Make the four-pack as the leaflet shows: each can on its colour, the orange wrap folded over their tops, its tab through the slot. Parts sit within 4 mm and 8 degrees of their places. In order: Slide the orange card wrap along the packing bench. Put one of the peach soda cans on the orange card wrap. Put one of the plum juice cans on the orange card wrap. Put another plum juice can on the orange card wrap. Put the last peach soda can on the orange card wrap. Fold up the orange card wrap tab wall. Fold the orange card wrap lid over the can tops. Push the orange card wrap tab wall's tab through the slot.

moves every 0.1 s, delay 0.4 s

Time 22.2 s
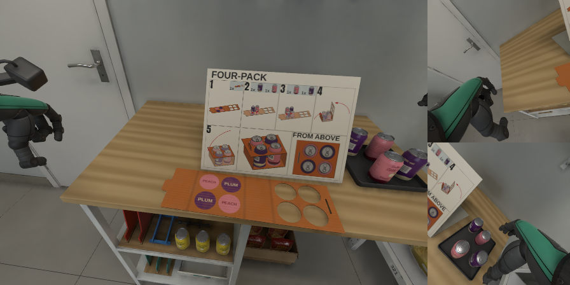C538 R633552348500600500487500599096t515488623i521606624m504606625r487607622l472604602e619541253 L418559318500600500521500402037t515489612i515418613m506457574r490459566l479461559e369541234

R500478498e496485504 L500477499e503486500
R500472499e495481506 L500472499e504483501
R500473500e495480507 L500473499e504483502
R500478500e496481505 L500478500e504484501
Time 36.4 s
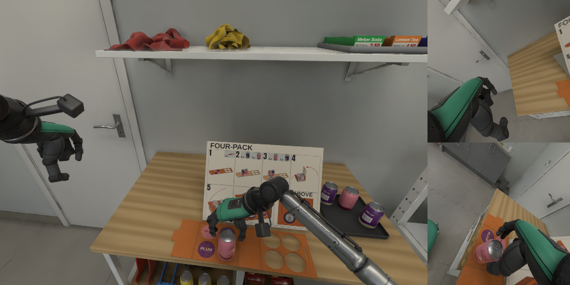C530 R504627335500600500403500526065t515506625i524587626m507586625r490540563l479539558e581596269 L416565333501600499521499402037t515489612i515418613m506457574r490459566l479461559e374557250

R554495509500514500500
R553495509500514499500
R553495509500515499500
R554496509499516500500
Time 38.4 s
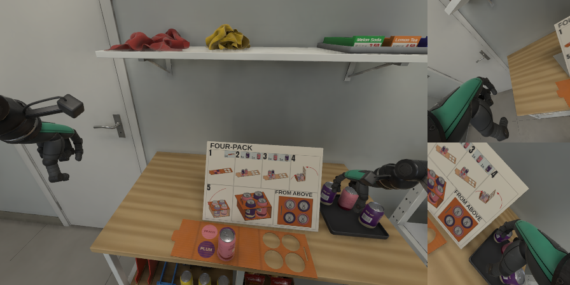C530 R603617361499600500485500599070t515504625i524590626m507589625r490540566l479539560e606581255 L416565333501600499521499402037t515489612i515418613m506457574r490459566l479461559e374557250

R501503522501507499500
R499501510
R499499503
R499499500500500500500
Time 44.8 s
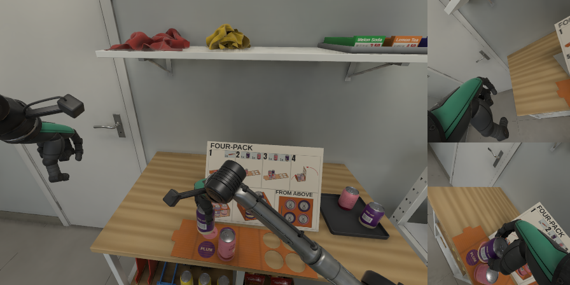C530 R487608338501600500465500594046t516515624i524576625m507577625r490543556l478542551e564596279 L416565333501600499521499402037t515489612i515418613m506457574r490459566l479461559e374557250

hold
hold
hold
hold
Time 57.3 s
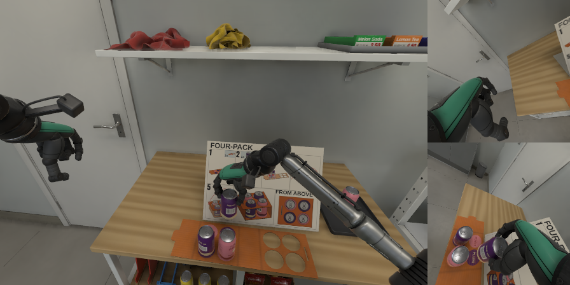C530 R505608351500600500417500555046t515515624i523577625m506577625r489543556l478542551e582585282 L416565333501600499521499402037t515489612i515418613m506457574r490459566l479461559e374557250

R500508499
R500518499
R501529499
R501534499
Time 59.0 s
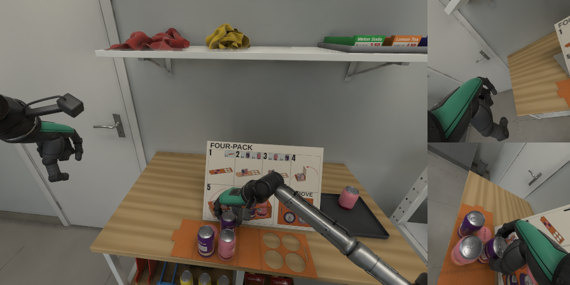C530 R505632351500600500417500555046t514516624i523577625m506577625r489543556l478542551e580591275 L416565333501600499521499402037t515489612i515418613m506457574r490459566l479461559e374557250

R500505500t501505500i500497500m500497500
R501504500t500499500i500501500m500501500
Ri500501500
Rt499499500i500502500m500502500
Rt500498500i500503500m500503500
R500500500t500495500i500506500m500506500r500499501l500499501
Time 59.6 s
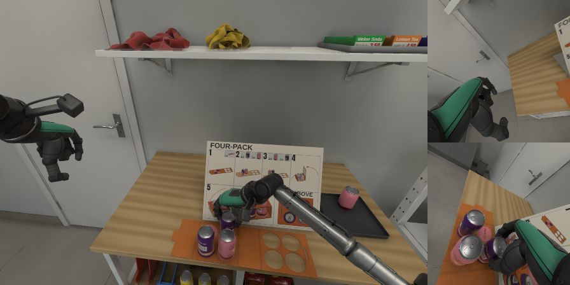C530 R505634351500600500417500555047t514515624i523577625m506577625r489543556l478542551e580592275 L416565333501600499521499402037t515489612i515418613m506457574r490459566l479461559e374557250

Rt500494500i500507500m500507500r501497503l501498504
Rt501496500m500505500r500498506l500499503
Rl501498505
R500497500r500500503l500500503
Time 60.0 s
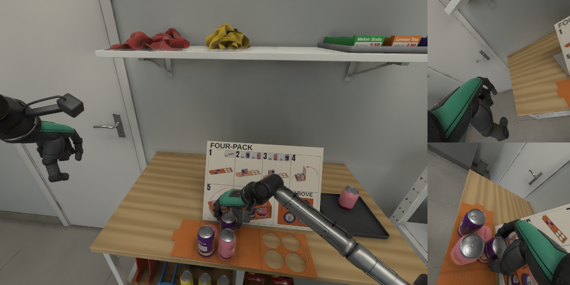C530 R505634351500600500417500555051t514513624i524579625m506579625r489543556l478542551e580592275 L416565333501600499521499402037t515489612i515418613m506457574r490459566l479461559e374557250

R500486500r500500502l500500503
R501473500t500497500i500503500m500503500r500500502l500500502
R507462500500502500500r500500502
R516457500500504500500r500500502
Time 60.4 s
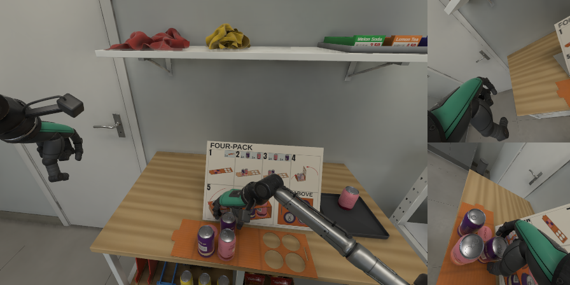C530 R505634351500600500417500555063t514508624i524586625m506586625r490540560l478541554e580592275 L416565333501600499521499402037t515489612i515418613m506457574r490459566l479461559e374557250

R532465500500508500500r500500502l501500501
R546477501500511500500
R553484501499513500500
R554485501500514500500l500499501
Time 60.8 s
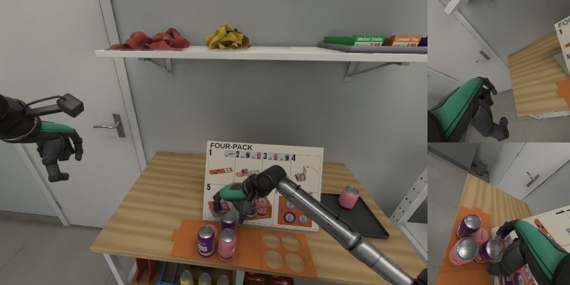C530 R506625351500600500417500556068t515506625i524588626m506588625r490540564l478540558e582590277 L416565333501600499521499402037t515489612i515418613m506457574r490459566l479461559e374557250

R553485501500514500500
R552485501500514500500
R552486501499514499500
R553489502499514499500
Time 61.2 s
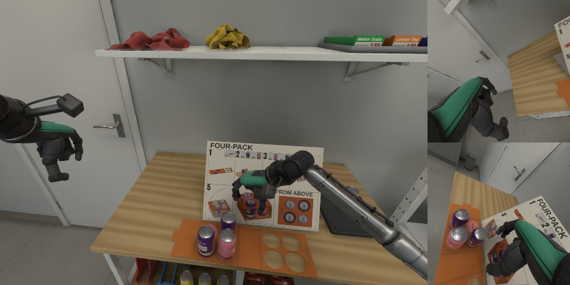C530 R523613352500600500426499567069t515505625i524589625m506589625r490540566l479540559e593584272 L416565333501600499521499402037t515489612i515418613m506457574r490459566l479461559e374557250

R554492504500513500500
R555496506500513500500
R555500506500514500500
R554502507500514499500
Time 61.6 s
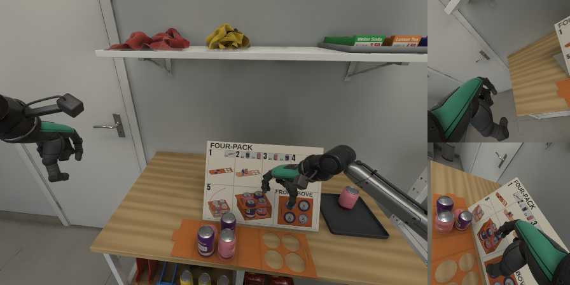C530 R542608352499600501440499580069t515505624i524589625m506589625r490540566l478539560e604578264 L416565333501600499521499402037t515489612i515418613m506457574r490459566l479461559e374557250

R554503507500514499500
R554503508500514500500
R553505511500514500500
R551508515500515499500
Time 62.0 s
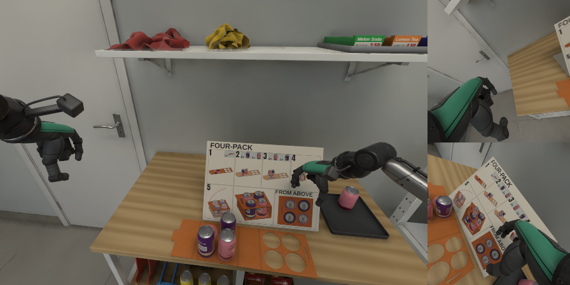C530 R568606355499600500459500591069t515505624i524589625m506589625r490540566l478539560e611570257 L416565333501600499521499402037t515489612i515418613m506457574r490459566l479461559e374557250

R548512520500517499500
R545516525500518500500
R542518529500518500500
R541519531500518499500
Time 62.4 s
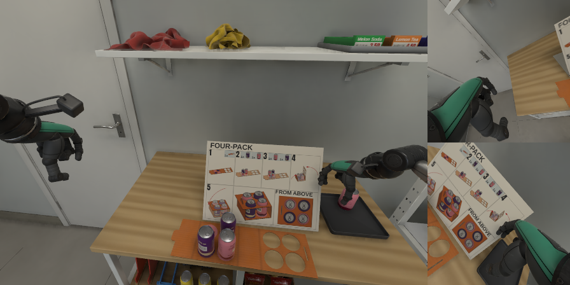C530 R590607358499600500478500597069t515505624i524589625m506589625r490540566l478539560e614567253 L416565333501600499521499402037t515489612i515418613m506457574r490459566l479461559e374557250

R539519531500518499500
R536518529501517499500
R528514524501514499500
R520510517501510499500
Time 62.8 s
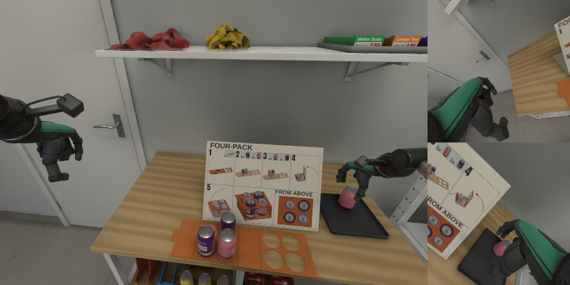C530 R609613368499600500502500600069t515505624i524589625m506589625r490540566l478539560e610570260 L416565333501600499521499402037t515489612i515418613m506457574r490459566l479461559e374557250

R510504510
R503501504
R500499501500500499500
hold
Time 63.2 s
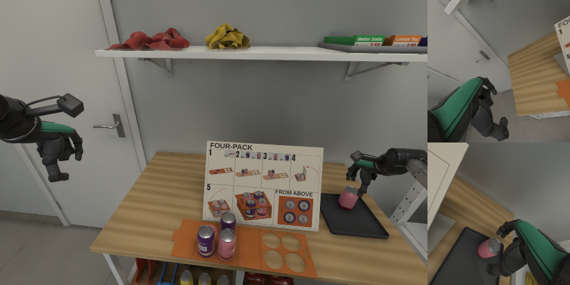C530 R624621380499600500525501597069t515505624i524589625m506589625r490540566l478539560e601572274 L416565333500600499521499402037t515489612i515418613m506457574r490459566l479461559e374557250

hold
hold
R500500500
R500501500t500502500i500498500m500497500
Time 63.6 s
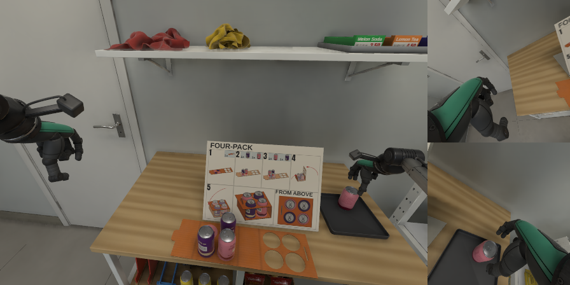C530 R627622382500600500529500596069t515505624i524589625m506589625r490540566l478539560e599572277 L416565333501600499521499402037t515489612i515418613m506457574r490459566l479461559e374557250

R499507500t500503500i500499500m500498500
R499515501t501510500i500496500m500495499r500501498l501500498
R499522501t500501500i500499500m500499500r500500501l501500500
R499523502t500506500i500496500m500496500r500500499l500500499
R500521501t500501500i500498500m500498501r500500501l500500501
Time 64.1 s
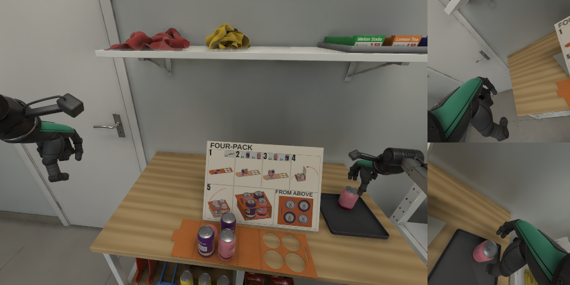C530 R627622382500600500529500596069t515505624i524589625m506589625r490540566l478539560e599572277 L416565333501600499521499402037t515489612i515418613m506457574r490459566l479461559e374557250

R500517500t500504500i500495500m500495500
R500509499t500504500i500495500m500495500
R499503500i500495500m500495500
R500500500t500504500i500495500m500495500
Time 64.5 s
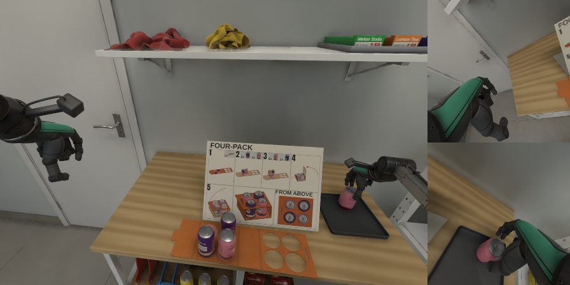C530 R627631383500600500529500596058t515511625i524585625m506584625r490540565l479539559e596573279 L416565333501600499521499402037t515489612i515418613m506457574r490459566l479461559e374557250

Rt500499500i500495500m501500500
Rt500501500i500499500m500499500
Rt500509499i500497500m500496499r500500499l500500499
Rt501518497i499494499m500491498r500500497l501500497
Rt501521496i499491498m500490497
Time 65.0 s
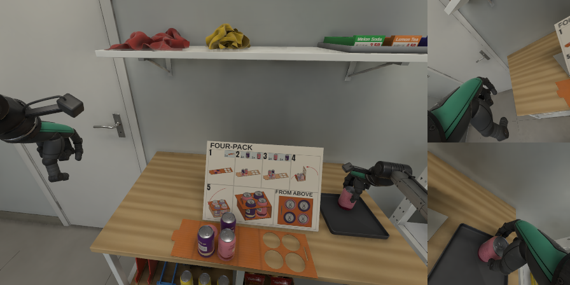C530 R627634383500600500529500596050t515514625i524579626m506579626r490540566l479539560e595574280 L416565333501600499521499402037t515489612i515418613m506457574r490459566l479461559e374557250

Ri499490498r500500497
Rt501521496i499489498m500488497r500500497l501500497
hold
Rr500500497
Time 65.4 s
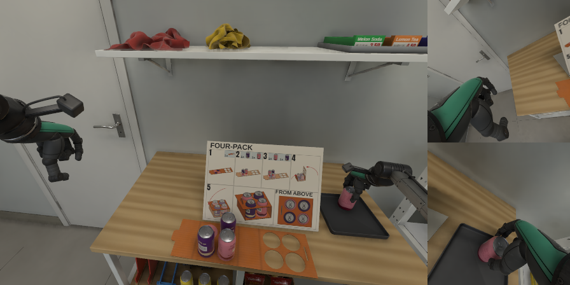C530 R627634383500600500529500596047t515516624i524578626m506578625r490540564l479539558e595574280 L416565333501600499521499402037t515489612i515418613m506457574r490459566l479461559e374557250

R500497500r500501497l500500498
R500486500
R500472500
R499458499r500501498l500501498
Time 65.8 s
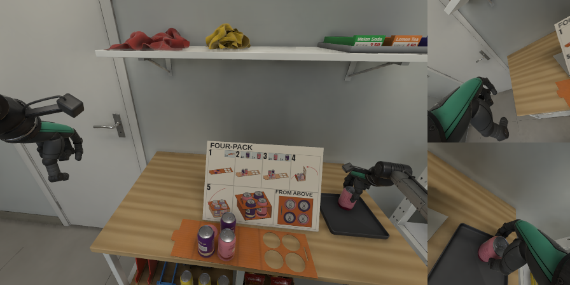C530 R627635383500600500529500596046t515516624i524578625m507578625r490540561l479539555e595574280 L416565333501600499521499402037t515489612i515418613m506457574r490459566l479461559e374557250

R496449497
R489447492500499500500
R480451487500498500500r499501499l500501499
R470461482500497500500
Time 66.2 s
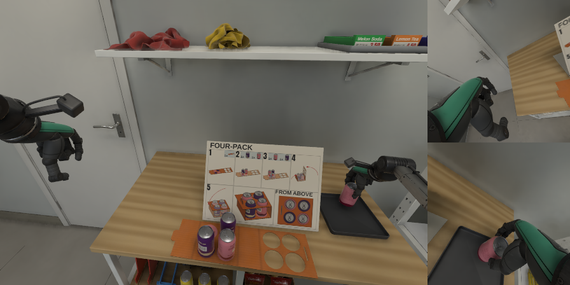C530 R627628383500600500529500596046t515516624i524577625m507578625r490541558l479539553e596573279 L416565333501600499521499402037t515489612i515418613m506457574r490459566l479461559e374557250

R463470477500496500500
R458479474499495500500
R455484473499495501500
R452489474500494501500
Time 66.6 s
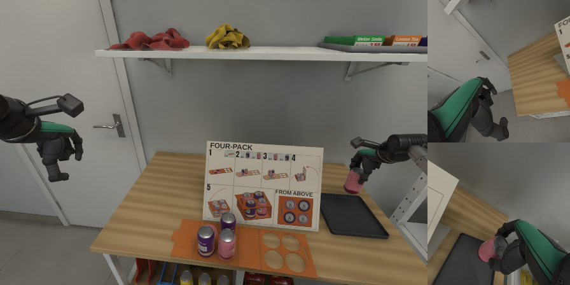C530 R621607379501600501528499596046t515516624i524577625m507578625r490542556l478541551e603570273 L416565333501600499521499402037t515489612i515418613m506457574r490459566l479461559e374557250

R451492477500494501500e508496485
R449496483499493501500
R447500489499492501500
R446503493499491501500
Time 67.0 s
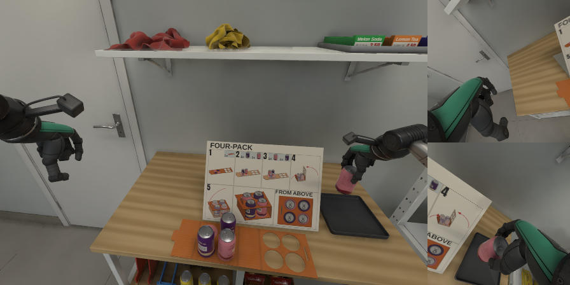C530 R603599369501600501522499598046t515516624i524577625m507578625r490542556l478541551e609569263 L416565333501600499521499402037t515489612i515418613m506457574r490459566l479461559e374557250

R446504495500490500500
R446505496500490500500
R446505496500490500500
R446504496500491501500
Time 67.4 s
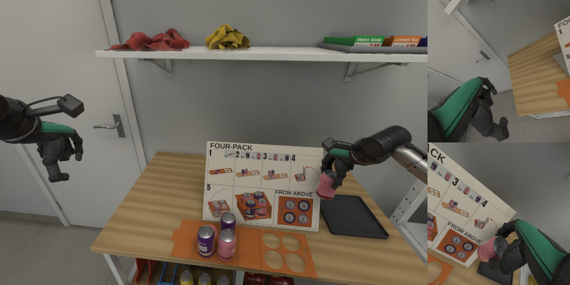C530 R585599362500600500513500599046t515516624i524577625m507578625r490542556l478541551e610570260 L416565333501600499521499402037t515489612i515418613m506457574r490459566l479461559e374557250

R446504496500491501500
R446505496500491501500
R446505497500490500500
R446505496500490500500
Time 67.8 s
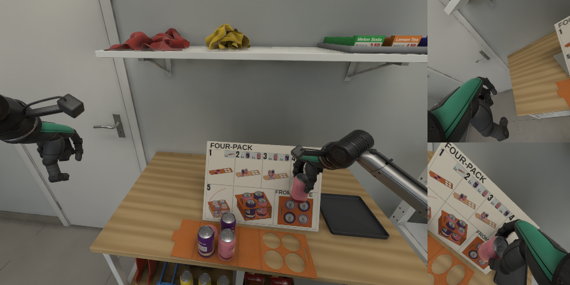C530 R560601360501600500497500600046t515516624i524577625m507578625r490542556l478541551e605575265 L416565333500600499521499402037t515489612i515418613m506457574r490459566l479461559e374557250

R447505496500490500500
R447505495500489501500
R447505495500488501500
R447505495500487500500
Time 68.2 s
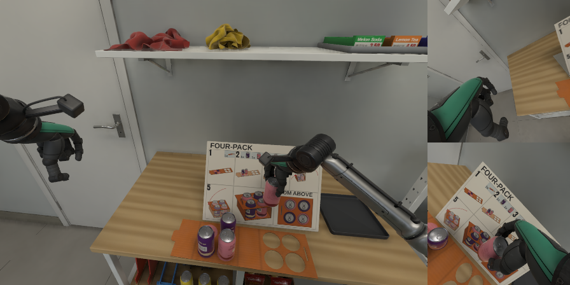C530 R538603359500600500484500599046t515516624i524577625m507578625r490542556l478541551e596581272 L416565333500600499521499402037t515489612i515418613m506457574r490459566l479461559e374557250

R446504495500486500500
R448504494500487501500
R451504494500488501500
R461503496500490501500
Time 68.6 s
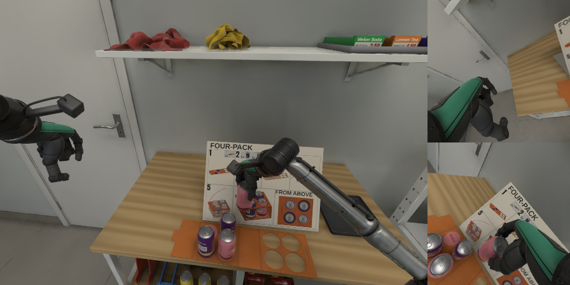C530 R515606357500600500468500595046t515516624i524577625m507578625r490542556l478541551e585585279 L416565333500600499521499402037t515489612i515418613m506457574r490459566l479461559e374557250

R473502497501493500500
R486501498501496500500
hold
hold
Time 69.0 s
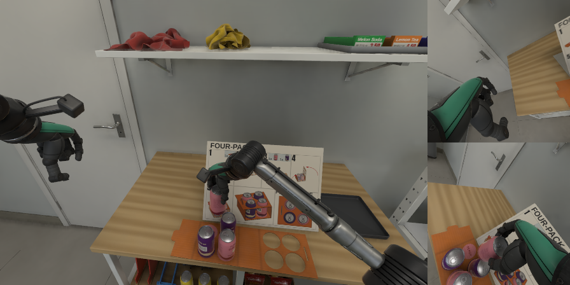C530 R497607355500600500453500588046t515516624i524577625m507578625r490542556l478541551e573587285 L416565333500600499521499402037t515489612i515418613m506457574r490459566l479461559e374557250

hold
hold
hold
R500508500
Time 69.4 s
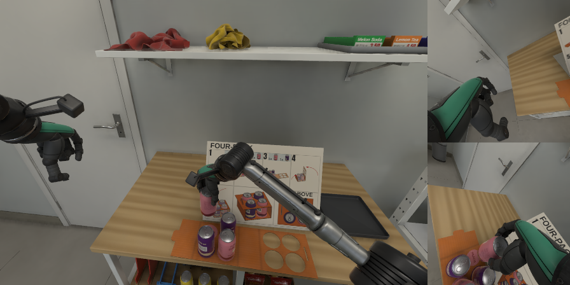C530 R489608354500600500447500585046t515516624i524577625m507578625r490542556l478541551e568588287 L416565333501600499521499402037t515489612i515418613m506457574r490459566l479461559e374557250

R500519499
R501531498
R501536499t502521496m499489498r500501499l500501500
R501539499
R500536500
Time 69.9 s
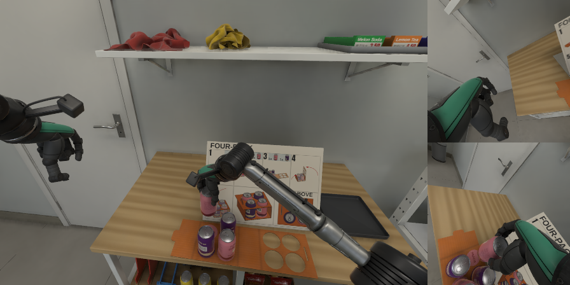C530 R489609354500600501447499585046t515516624i524577625m507578625r490542556l478541551e568588286 L416565333501600499521499402037t515489612i515418613m506457574r490459566l479461559e374557250

R500528500
R500519499
R500509499
hold
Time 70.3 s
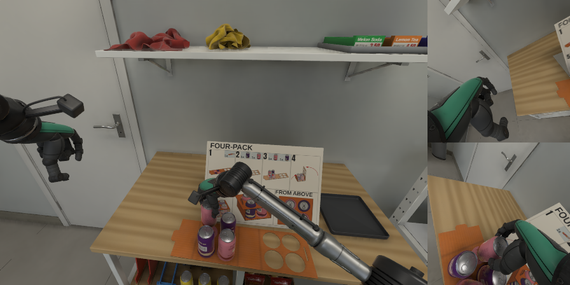C530 R489622354500600500447500585046t516516624i524577625m506577625r490543556l478542551e569592282 L416565333501600499521499402037t515489612i515418613m506457574r490459566l479461559e374557250

hold
hold
hold
hold
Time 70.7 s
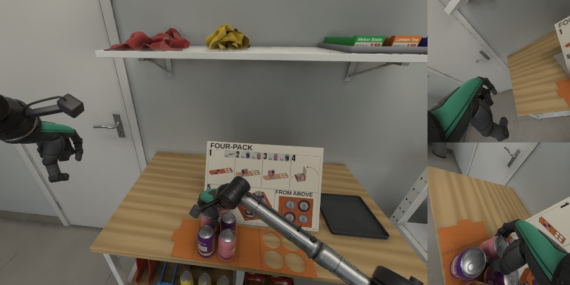C530 R489633353500600500447500585046t516516624i524577625m506577626r490543556l478542551e568594279 L416565333501600499521499402037t515489612i515418613m506457574r490459566l479461559e374557250

hold
R501502501
R501505501t500516497i499492499m500492498
R500505500t500505500i500497500m500497500
R499503500t500499500i500501500m500501500
Rt500499500i500501500
Rt500499500i500502500m500502500
R501501500t500498500i500503500m500503500
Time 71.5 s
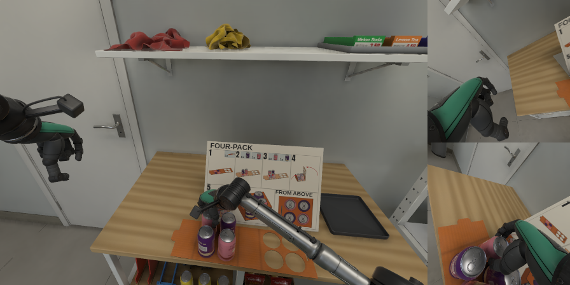C530 R490634354500600500447500585046t516516624i524577625m506577626r490543556l478542551e568594279 L416565333501600499521499402037t515489612i515418613m506457574r490459566l479461559e374557250

Rt500495500i500506500m500506500r500499501l500499501
Rt500494500i500506500m500507500r500499502
Rt499495500r500498506l501498505
R500499499t499498500r500499504l501499503
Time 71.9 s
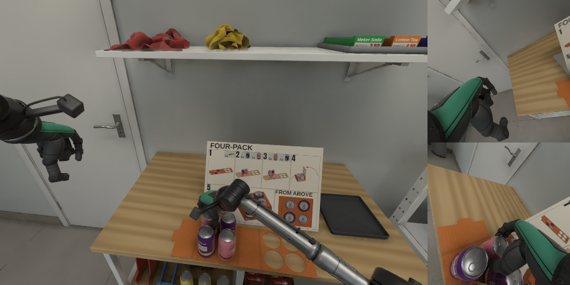C530 R489635354500600500447499585051t516513625i524579625m506579626r490543556l478542551e568594279 L416565333501600499521499402037t515489612i515418613m506457574r490459566l479461559e374557250

R500492499l501499506
R500483500r500498503e503494506
R500473501r500498504l501499504
R500469500l500500502
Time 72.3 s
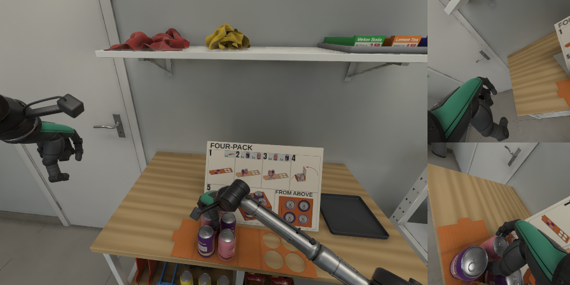C530 R489635354500600500447500585063t516508625i524585625m506586626r490541560l478540554e568595279 L416565333501600499521499402037t515489612i515418613m506457574r490459566l479461559e374557250

R499470499r500500502
R500477499r500501501
R500486500r500501501
Rr500501501
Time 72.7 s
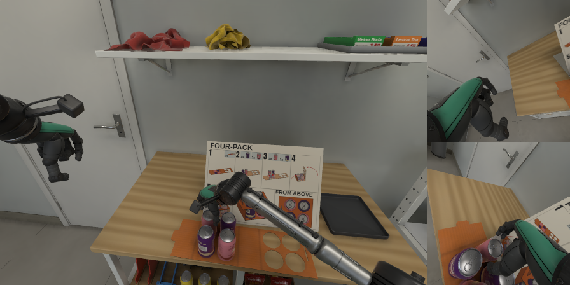C530 R490628354500600501447499585064t515507625i524586625m506587626r490539564l479539559e569593281 L416565333501600499521499402037t515489612i515418613m506457574r490459566l479461559e374557250

hold
hold
Ri499501500
Rt500497500i498505501m500492498
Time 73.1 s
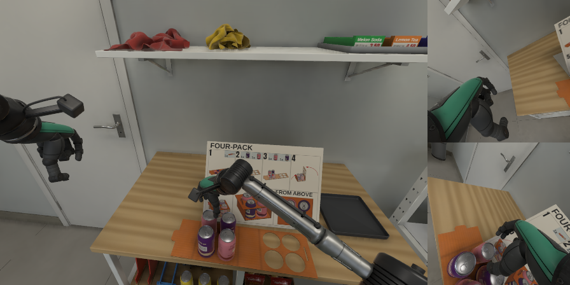C530 R489619354500600501447499585064t515507625i524586625m506587626r490540565l478539560e569591283 L416565333501600499521499402037t515489612i515418613m506457574r490459566l479461559e374557250

Rt500491501i496511501m499476487
Rt500484499i494516499m499461465
Rt500484498i493514498m500469459
Rm501483465
Rm501495486
Rm501498493
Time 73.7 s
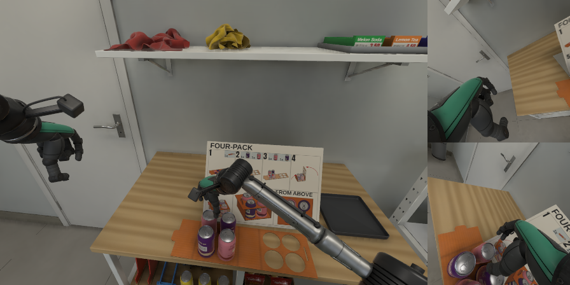C530 R489620354500600500447500585065t515504625i522592626m506576622r490540566l478539560e569590283 L416565333501600499521499402037t515489612i515418613m506457574r490459566l479461559e374557250

Rm500500496
Rm500500496
R497500499500502500500t500508501i500496501
R488500498500508500500t500514501i500491501
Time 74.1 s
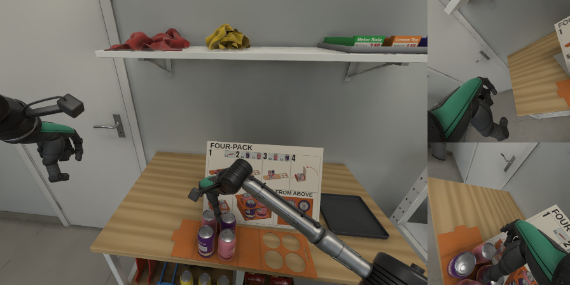C530 R489620354500600500447500585071t515488623i515604624m506544578r490540566l478539560e569590283 L416565333501600499521499402037t515489612i515418613m506457574r490459566l479461559e374557250

R479500497500514500500t500515500i500488501
R473499497500517500500t500512494
R472500497500518500500t500512487i500497498
R472502496500519500500t501511484i500495490
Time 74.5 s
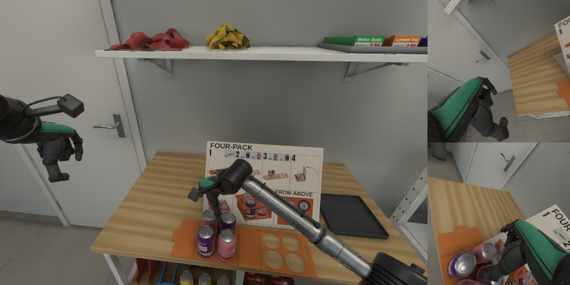C530 R489620354500600500448500585068t515490623i515602625m506544574r490540566l478539560e569591283 L416565333501600499521499402037t515489612i515418613m506457574r490459566l479461559e374557250

R474505496500519500500t500505491i500491485
R475509496500517500500t499502497i500492490
R477514497500515499500t500505497i500499503m500500498r500500498l501500498
R481519497500512499500t501501498i500500498m501500500r500500501l501500500
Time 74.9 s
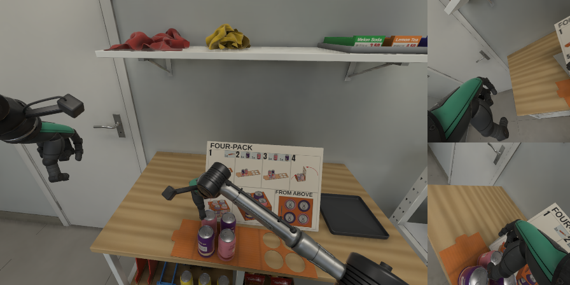C530 R481620353500600500465500594045t515506621i515590626m506543574r490540566l478539560e558593285 L416565333501600499521499402037t515489612i515418613m506457574r490459566l479461559e374557250

R485523498501510500500t500499501i500499498m500500501r500500501
R488526498501508500500t500497500i500501496m500500501r500500501
R490526498500507500500t500499499i500499494
R490526498500507500500t500502499i500499500e487499498
